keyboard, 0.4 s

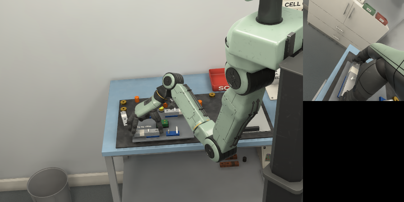R -117 1163 1418, -2 100 -5, -100 -2 -1, 106, tips 20 -6 149, 31 120 151, 8 118 150, -13 51 67. Base. Camera 1222, -5 58 81, 100 8 0

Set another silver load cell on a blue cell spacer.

> thumb -2 -31 -2 index 1 12 -2 middle 0 11 -1
